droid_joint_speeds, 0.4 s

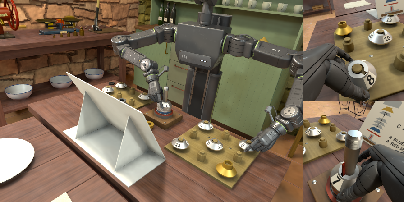R joints 72 43 -92 117 50 -41 77, 463 2 851, -18 50 -85, 94 34 -1, 48, tips 13 -2 105, 13 80 106, 6 38 52, -9 35 47, -18 35 43. L joints 84 84 -116 87 150 -31 -36, 463 420 793, -5 -53 -85, -100 9 0, 46, tips 12 0 105, 12 -80 106, 5 -37 62, -8 -34 55, -18 -33 50. Torso joints 649. Base. Camera 1342 441 1346, -78 -45 -45, -53 84 8

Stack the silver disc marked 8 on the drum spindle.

[0.05, 0.09, -0.01, 0.00, 0.12, 0.05, -0.11, 0.30, 0.000, -0.013, -0.003, 0.000, 0.020, -0.003, 0.000, -0.003, 0.013, 0.000, 0.001, 0.003, -0.001, 0.000, 0.005, 0.01, 0.00, 0.00, 0.00, -0.02, 0.00, 0.02, 0.63, 0.002, -0.033, 0.003, 0.002, 0.024, 0.002, 0.000, 0.000, -0.010, 0.000, 0.000, -0.005, 0.002, 0.000, -0.008, 0.000, 0.000, 0.000, 0.000]
